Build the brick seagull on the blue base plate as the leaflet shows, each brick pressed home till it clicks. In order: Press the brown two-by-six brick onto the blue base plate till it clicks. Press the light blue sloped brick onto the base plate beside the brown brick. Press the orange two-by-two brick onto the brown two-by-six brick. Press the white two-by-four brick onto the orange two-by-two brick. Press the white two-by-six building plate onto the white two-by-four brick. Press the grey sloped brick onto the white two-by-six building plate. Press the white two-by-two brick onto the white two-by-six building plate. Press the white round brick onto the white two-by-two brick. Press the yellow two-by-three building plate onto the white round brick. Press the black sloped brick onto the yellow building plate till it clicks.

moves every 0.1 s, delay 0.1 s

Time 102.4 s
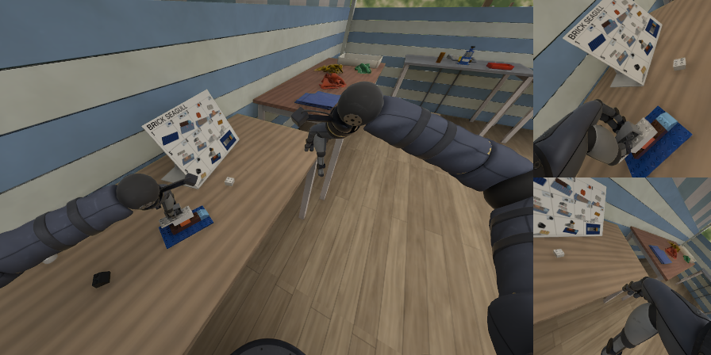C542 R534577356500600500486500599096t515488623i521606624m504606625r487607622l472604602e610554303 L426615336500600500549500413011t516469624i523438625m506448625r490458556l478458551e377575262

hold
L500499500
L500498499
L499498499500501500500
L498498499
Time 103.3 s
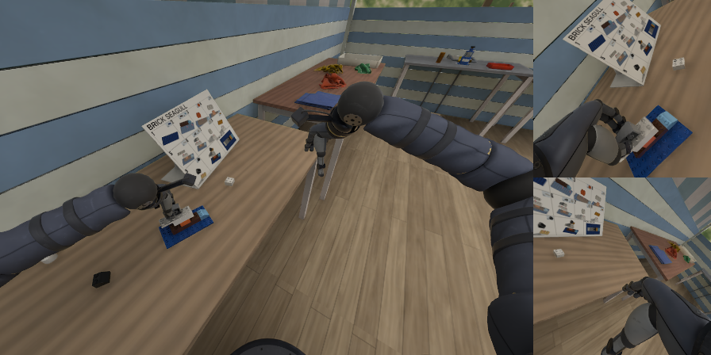C542 R534577356500600500486500599096t515488623i521606624m504606625r487607622l472604602e610554303 L426614336500600500547500412011t516470624i523438625m506448626r490457556l478458551e376575261

hold
hold
L500504500t500486496i500503499m499512494r499500500
L500507500t501476492i499508498m498516491r499500501l501500501
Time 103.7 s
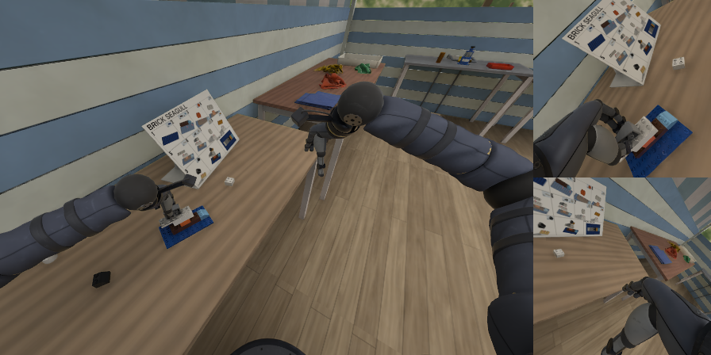C542 R534577356500600500486500599096t515488623i521606624m504606625r487607622l472604602e610554303 L426615336500600500547500412011t516469624i523438625m506448625r490457556l478458551e376575261

L500510500t502471489i499510497m498518489e499500499
L501513500t502471488r500499500
L501515500m497518489
L502517500l500500499
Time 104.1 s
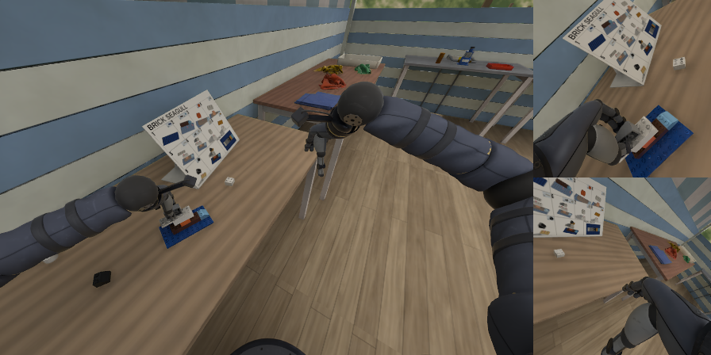C542 R534577356500600500486500599096t515488623i521606624m504606625r487607622l472604602e609554304 L425616337499600501548501412009t516469624i523442624m506450624r490457557l479458552e376575262

L502520500t502471488i498509496m498515492
L502522500
L502522500
hold
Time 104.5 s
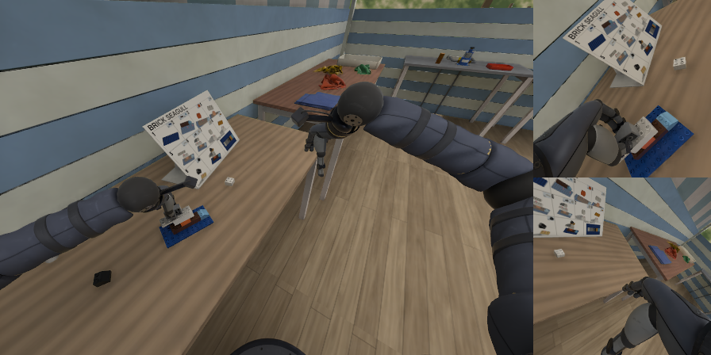C542 R534577357500600500486500599096t515488623i521606624m504606625r487607622l472604602e609554305 L425616338499600502548502412008t516470624i522443623m506450623r490457556l478458551e376575262

hold
L502516499
L501511499
L501506499
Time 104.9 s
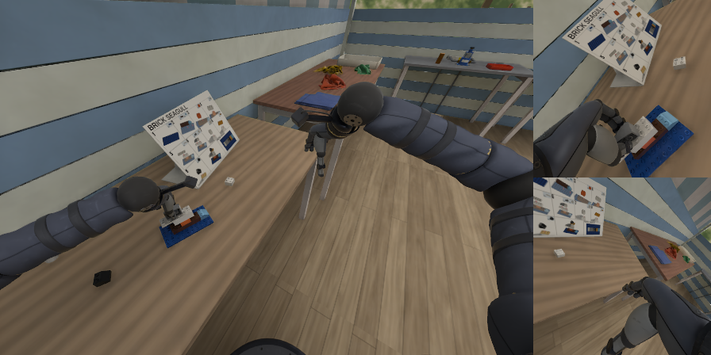C542 R534577356500600500486500599096t515488623i521606624m504606625r487607622l472604602e609554304 L425616337499600501548501412008t516470624i522443623m506450623r490457556l478458551e376575262

L501501498t502477492i500506498m499511495
L501500499t500492498i500502499m499504498
L500500500t500502500i500500499m501500499
L500499500t500503500i499499499m503498499
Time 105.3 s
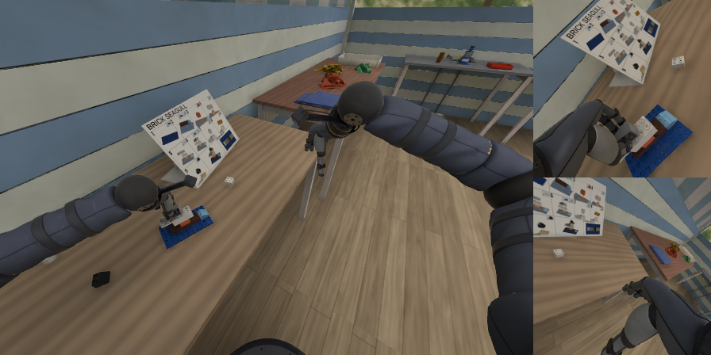C542 R534577356500600500486500599096t515488623i521606624m504606625r487607622l472604602e610553303 L426615336500600500547500412009t516470624i523442623m504450624r490457556l478458551e376575261

L500498500t500503500i500498500m502497499
L500494500t500504500i500496501m501496500
L500489500500501500500t499511500i501485502m501478501r500502503l500502504
L502483503500505500500i501484502m500482501r500501503l500501503
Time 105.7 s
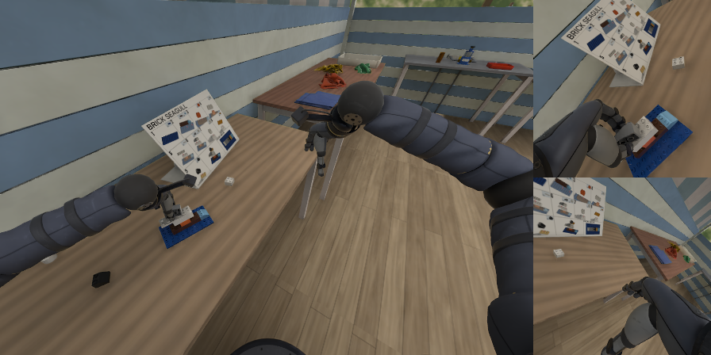C542 R534577356500600500486500599096t515488623i521606624m504606625r487607622l472604602e610553303 L426613336500600500547500412023t516476624i522436624m507441624r490457557l478459552e376574261

L506478509500509500500t499506501i501489502m500483501r500502506l501502506
L513481522500510500500m499493501l501500503
L520487533500511500500i500499500r500500504l500500503e515494526
L524494538500512500500r500500502l500500502e519497528
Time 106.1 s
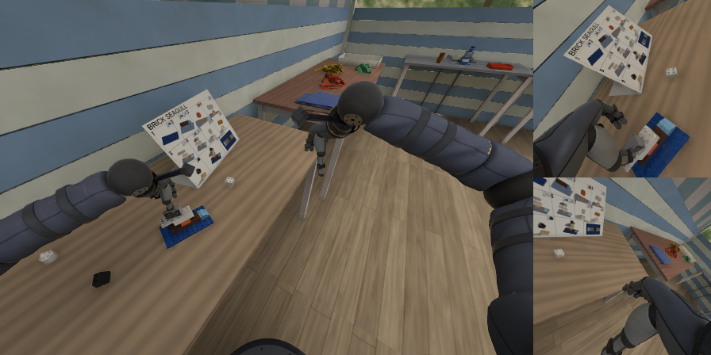C542 R534577356500600500486500599096t515488623i521606624m504606625r487607622l472604602e610554303 L431605345500600500533500406043t515483625i523425625m506425625r490459563l478460557e379571269

L524498538501511500500m500499500r500500502
L524503538501511500500
L524505538500511500500r500500502l500500501
L524507538500511500500r500501501
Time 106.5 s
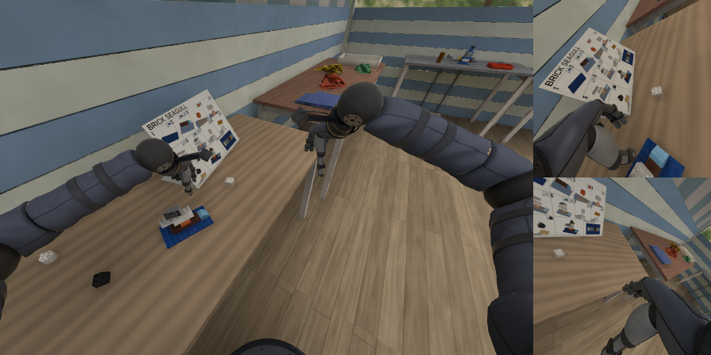C542 R534577356500600500486500599096t515488623i521606624m504606625r487607622l472604602e610554303 L440605360500600500518500402044t515483625i523424625m506424625r490459565l478460558e390572281

L523509538501511500500r500501501
L523510538501511499500l501501501
L523512537501511499500
L522515536501511500500
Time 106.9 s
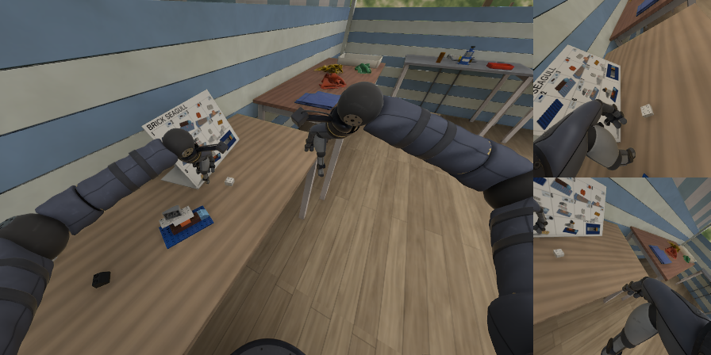C542 R534577356500600500486500599096t515488623i521606624m504606625r487607622l472604602e610554303 L450609377500600499501499400044t515483625i523424625m506424625r490460566l479461559e403573291

L521519534501511500500
L517521528501511500500
L512522520501511500500
L507519511501509500500
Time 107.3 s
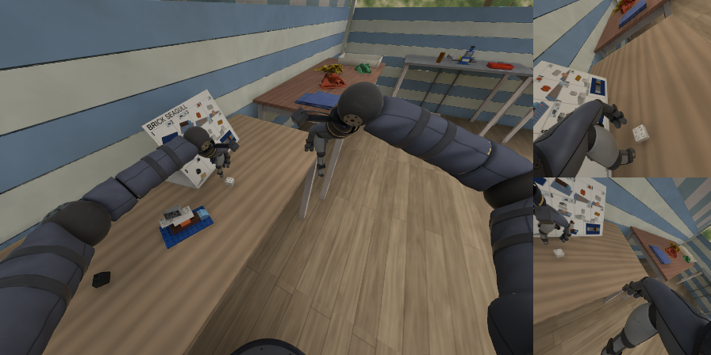C542 R534577356500600500486500599096t515488623i521606624m504606625r487607622l472604602e609554303 L458617391500600500484500401044t515483625i523424625m506424625r490460566l479461560e416574297

L502514504501507500500
L500507501
Le499499500
hold
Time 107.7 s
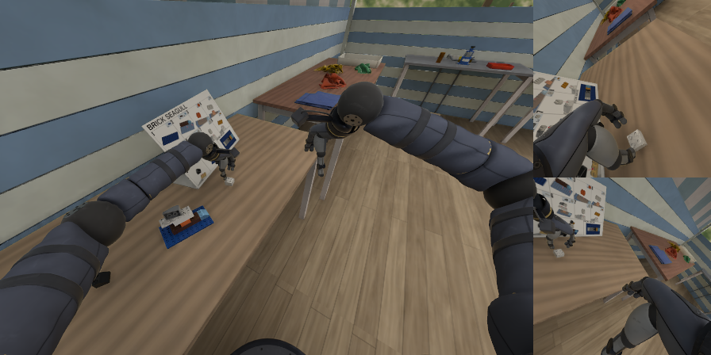C542 R534577356500600500486500599096t515488623i521606624m504606625r487607622l472604602e610554303 L459622393500600500476500403044t515483625i523424625m506424625r490460566l479461560e417575297

hold
hold
Lt500503500i500495501m500504498
Lt500512501i498485502m499520487
Lt500522500i495478501m499528471
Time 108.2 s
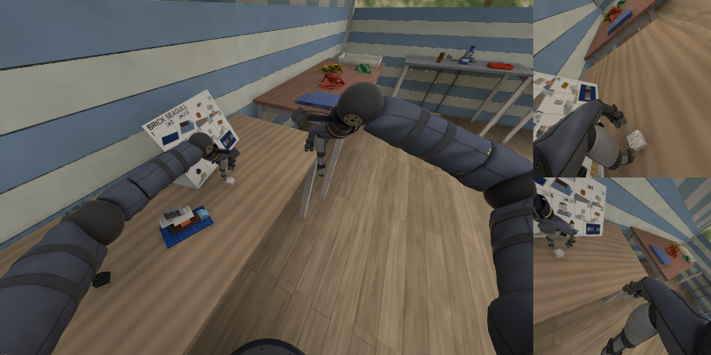C542 R534577356500600500486500599096t515488623i521606624m504606625r487607622l472604602e610554303 L459622393500600500476500403047t515486625i523418626m506431621r490460566l479461560e417575297

Lt500525498i493480498m500526458
Lt500518497i494486496m501512465
Lm501504483
Lm500501494
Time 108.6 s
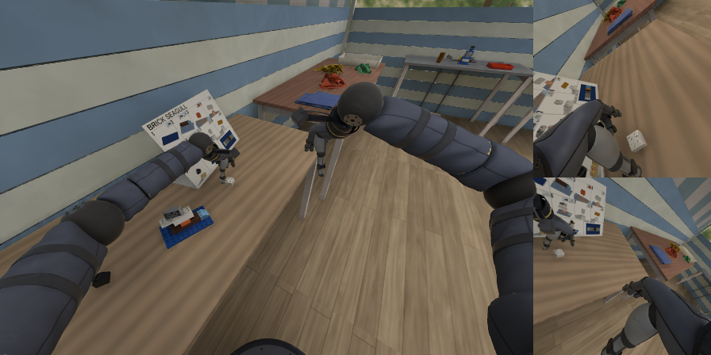C542 R534577356500600500486500599096t515488623i521606624m504606625r487607622l472604602e610554303 L459622393500600500476500403067t515510623i516400626m506456579r490460566l479461560e417575297

Lm500500497
Lm500500497
Lt500498501i500499500
L498499497499503498500t500485501i500508500
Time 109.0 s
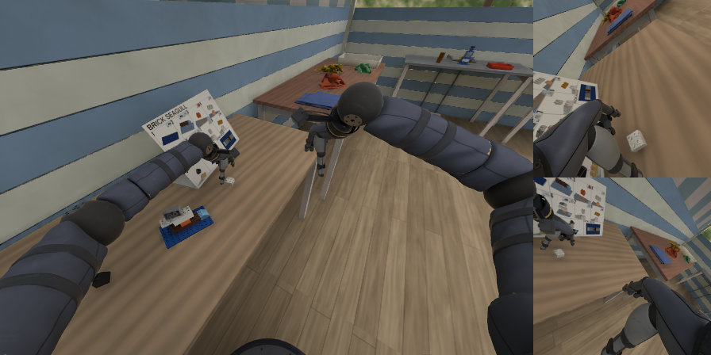C542 R534577356500600500486500599096t515488623i521606624m504606625r487607622l472604602e610554303 L459622393500600500476500403068t515511623i515399625m506457575r490460566l479461560e417575297

L496498493498507495500t500483501i499511500
L491495488498510493500i499511499
L487492482497512492500t500497500i500502500
L483488475496513491500t501485500i501515500m500500498r500500498l500499498
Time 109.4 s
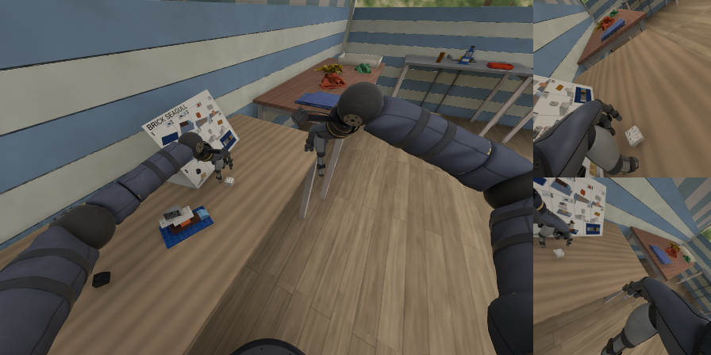C542 R534577356500600500486500599096t515488623i521606624m504606625r487607622l472604602e610554303 L456620387509600497463500407047t515495624i515411625m506457575r490460566l479461560e410577294

L481484471495513491500t500497500i500503500m500499500r500499500l500499500
L480482469494513491500r500500501
L480482468494513491500m500500501r500500501l500500501
L480481469494513491500t500503500
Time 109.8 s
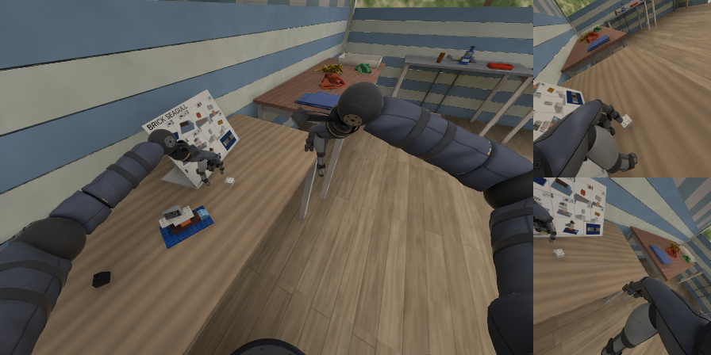C542 R534577356500600500486500599096t515488623i521606624m504606625r487607622l472604602e610554303 L448611372522596485443500418042t515492624i515414625m506456575r490460566l479460560e399578286

L480481469493513492500e482495488
L480482469492513492500e485494490
L480483469492514492500e488495491
L480485468492514493500
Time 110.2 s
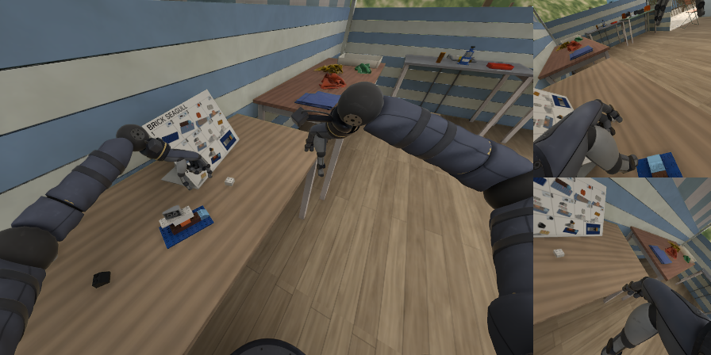C542 R534577356500600500486500599096t515488623i521606624m504606625r487607622l472604602e610554303 L440604359528592473430501429043t515493624i515414625m506456575r490460566l478460560e392576281

L480486467491513494500
L479489467491513494500
L479493467491513494500
L481499469490513495500
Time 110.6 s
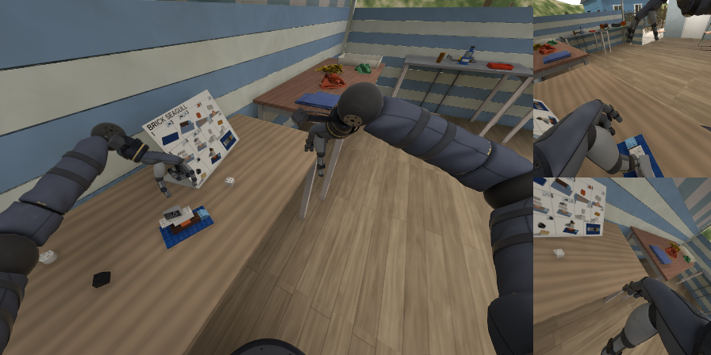C542 R534577356500600500486500599096t515488623i521606624m504606625r487607622l472604602e610554303 L432599344530585457417501444043t515493624i515414625m506456575r490460566l478460560e388575277

L484506473490513495500
L489511482492511496500
L495512491494508498500
L499508497496505499500
